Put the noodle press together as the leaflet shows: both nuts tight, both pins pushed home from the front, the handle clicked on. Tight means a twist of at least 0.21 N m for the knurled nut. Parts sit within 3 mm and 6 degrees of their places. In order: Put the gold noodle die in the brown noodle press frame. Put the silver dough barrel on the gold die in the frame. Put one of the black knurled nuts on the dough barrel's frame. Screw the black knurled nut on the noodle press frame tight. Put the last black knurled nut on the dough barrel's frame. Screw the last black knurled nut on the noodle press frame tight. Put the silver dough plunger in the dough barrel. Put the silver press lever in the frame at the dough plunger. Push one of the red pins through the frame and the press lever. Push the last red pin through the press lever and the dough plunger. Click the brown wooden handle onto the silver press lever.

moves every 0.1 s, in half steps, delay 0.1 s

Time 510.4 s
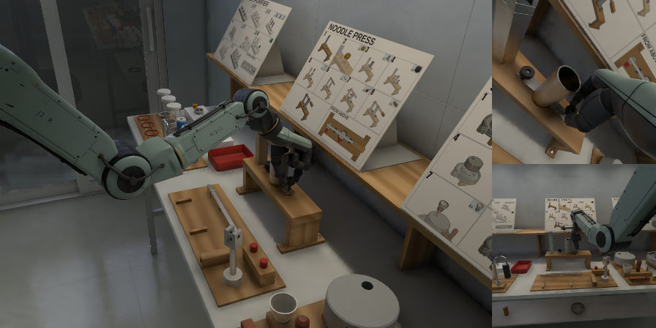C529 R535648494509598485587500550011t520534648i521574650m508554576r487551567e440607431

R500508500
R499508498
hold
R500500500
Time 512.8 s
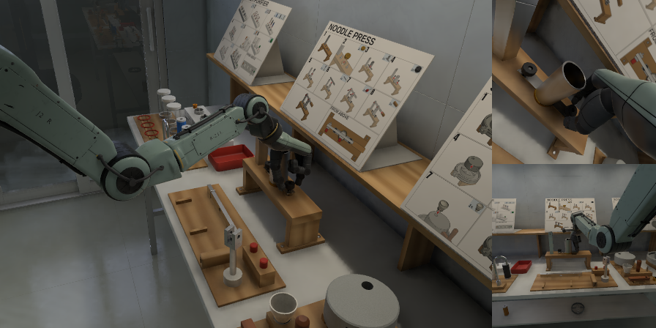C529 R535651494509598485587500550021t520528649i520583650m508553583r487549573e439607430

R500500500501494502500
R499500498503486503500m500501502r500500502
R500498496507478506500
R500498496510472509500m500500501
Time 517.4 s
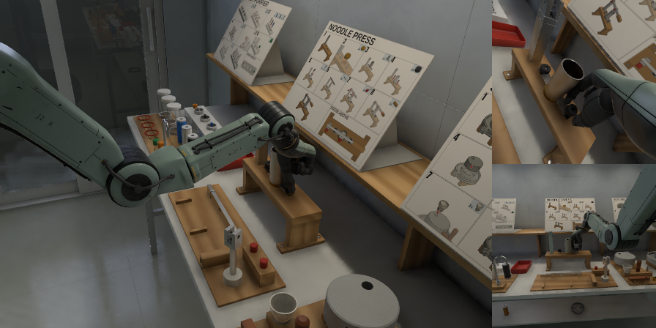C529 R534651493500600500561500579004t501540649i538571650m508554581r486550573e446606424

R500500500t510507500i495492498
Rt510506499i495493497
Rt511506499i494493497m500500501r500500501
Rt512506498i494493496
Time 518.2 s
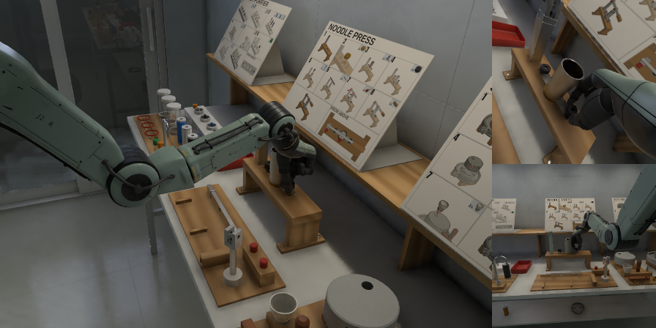C529 R534651493500600500561499579008t511537649i529574651m508554583r486550575e446606424

Rt509511497i496490497
Rt504510497i498491497
Rt502502499i500498499
Rt500496500i500504500
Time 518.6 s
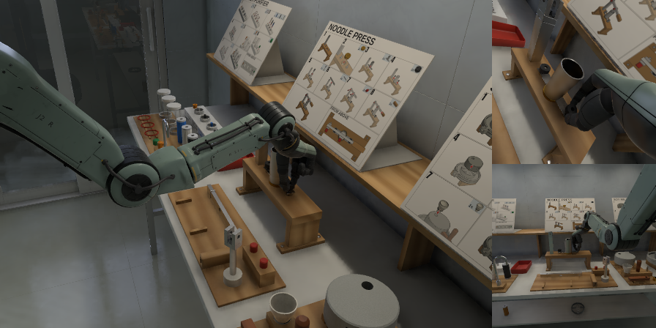C529 R535651493500600500561499579010t519536649i521576650m508554583r486550575e446606424

Rt501495500i500505500
hold
hold
hold
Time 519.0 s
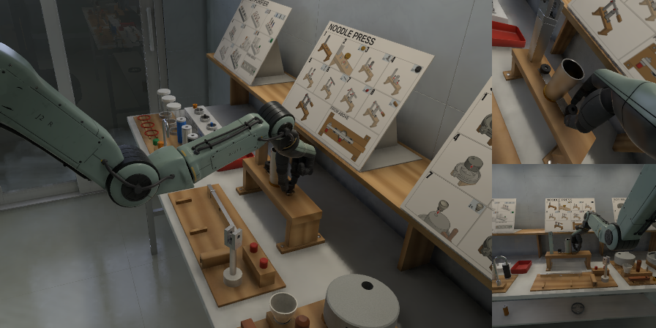C529 R534651493500600500561499579017t520531649i521580650m508554583r486550575e446606424

hold
Rm500500502r500500501
Rt499500500i499500500m500498505r501499504
Rr501498505
Rt500503500i500497500m500499504
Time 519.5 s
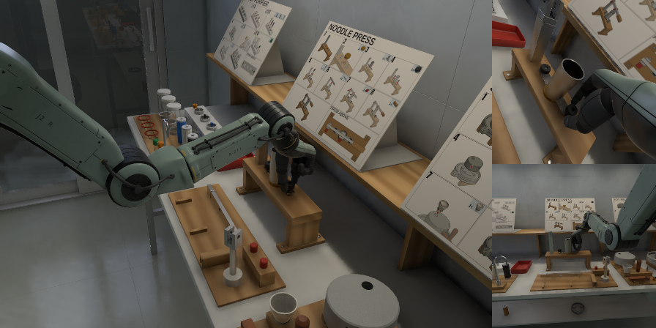C529 R534651493500600500561499579017t520530649i520581650m508553587r486549577e446606424

Rt500505500i501494500
Rt500505500i501494500
Rt500505500i501494500
Rt500500499i500497499
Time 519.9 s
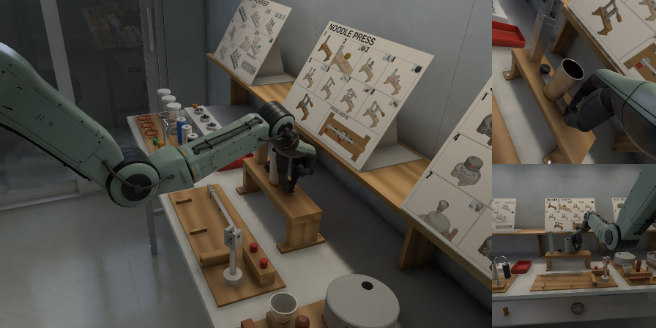C529 R534651493500600500561499579011t520534649i521577651m508552589r487548580e446606424

Rt500504499i500494498m500500499r500501499
Rt501508498i501490497m500500496r500500497
Rt501510498i502489497r500500496
Rm500500496
Rm500500496r500500496
Rt501510498i501489497m500500496
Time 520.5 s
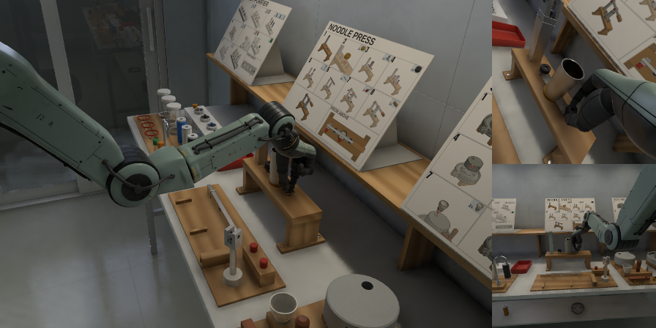C529 R534651493500600500561499579010t520535648i521576650m508552585r487548576e446606424

Rm500500496r500500497
Rm500500496r500501497
hold
Rm500500497r500501497
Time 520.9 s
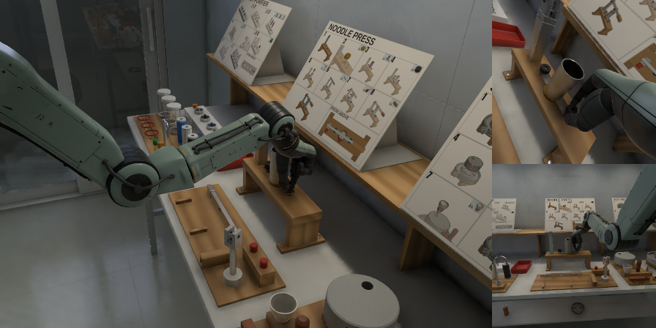C529 R534651494500600500561499579010t520536649i521576650m508553580r487548572e446606424

hold
Rm500501497r500501497
hold
hold
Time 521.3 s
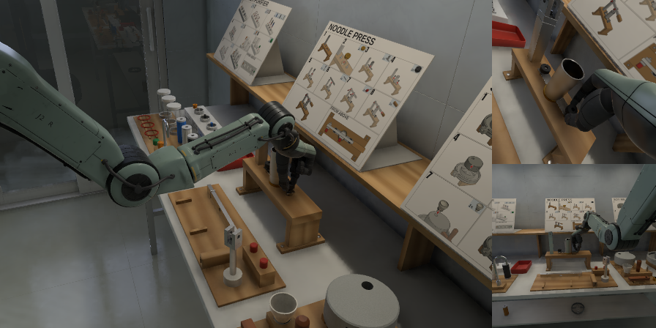C529 R534651494500600500561500579010t520536649i521576650m508553577r487550568e446606424

Rr499502499
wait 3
Rt501509498i501491498m500500501r500500501
Rt500499500i500501500m500500502r500499502
Rt500495500i501505500m500500503r500499503
Rt495496500i505504500m500500503r500499503
Rt488500500i511500500m500500503
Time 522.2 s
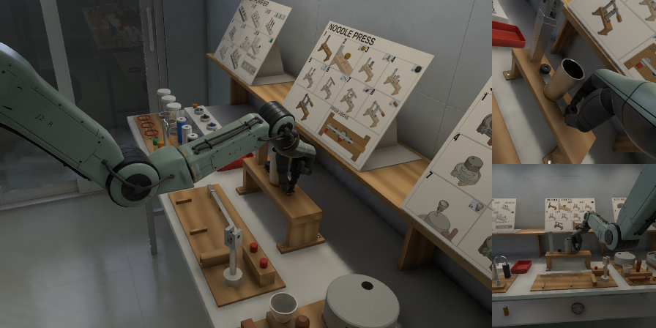C529 R534651493500600500561500579014t519533649i521579650m508553578r486551569e446606424

Rt483506500i515494500m500500503r500500502
Rt485509500i513491500
Rt494510500i506491499m500500502r500500502
Rt503511499i498490498
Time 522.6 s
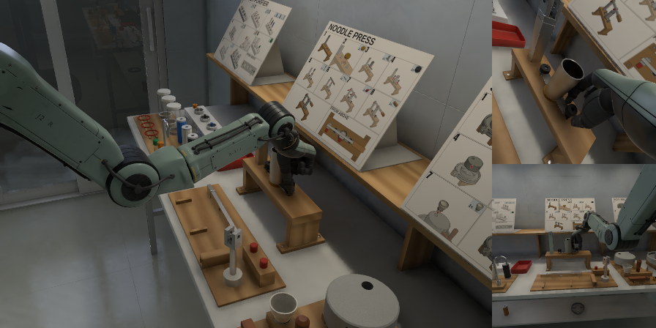C529 R534651493500600500561500579006t501538649i538573651m508553581r486551572e446606424

Rt510512499i494489497m500500501
Rt511507500m500500501
Ri495493498r500499501
Rt510505500
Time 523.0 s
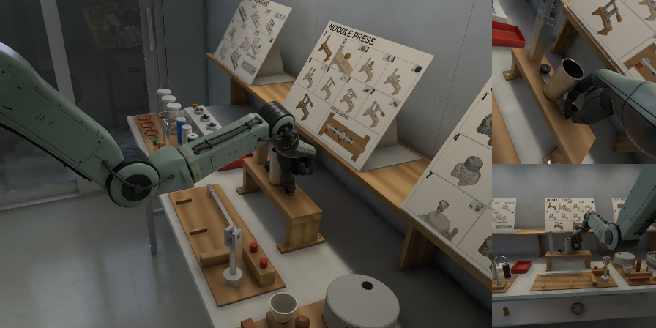C529 R534651493500600500561499579000t505543649i535569650m508553583r486551573e446606424

Rt511505498i494494497m500500501
Rt512506498i493493497
Rt513507497i493493496
Rt513508498i493492497
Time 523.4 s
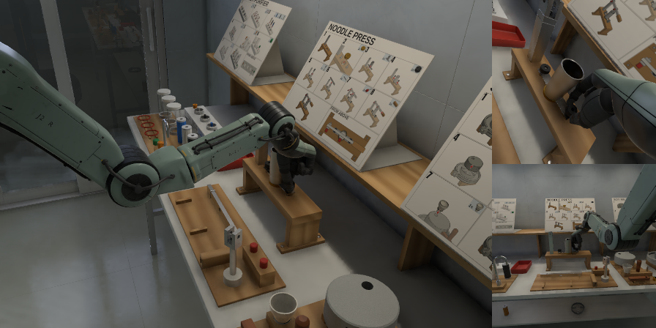C529 R534651494500600500561499579005t509539649i530572650m508553583r486550574e446606424

Rt512510497i494491497
Rt511511497
Rt505500500i496501500
Rt503497500i498503500
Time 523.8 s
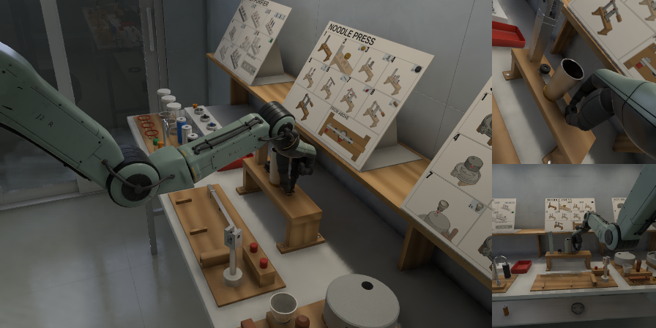C529 R534651493500600501561499579010t517535649i522576651m508553584r486550574e446606424

Rt501496499i499505499
Rt498497499i503503499
Rt491499500i509500500
Rt485504500i514496500r500500501
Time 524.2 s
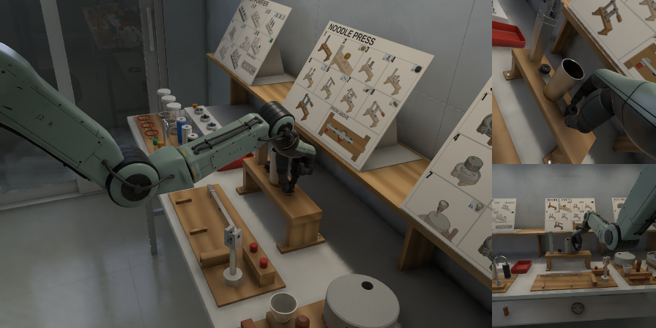C529 R534651493500600500561499579016t518532648i522580650m508553584r486550574e446606424

Rt485508500i515492500
Rt491510500i509491500
Rt500510500i501491499
Rt507512499i495489498
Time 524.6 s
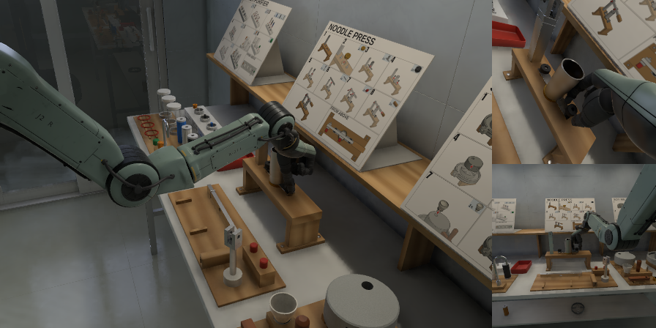C529 R534651493500600500561500579004t502539649i538572650m508553584r486550575e446606424

Rt509511499i493489497
Rt510506500i495492498
Rt510506499i495493497
Rt511506499i495493497
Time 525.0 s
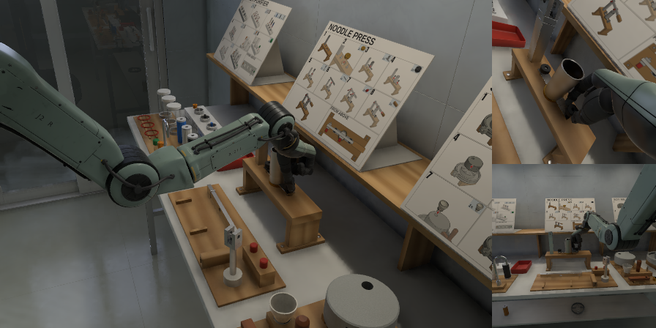C529 R534651493500600500561499579000t505542649i535569650m508553584r486550575e446606424

Rt512506498i494494497
Rt513507498i493493497
Rt514508497i493493496
Rt513509497i493491496
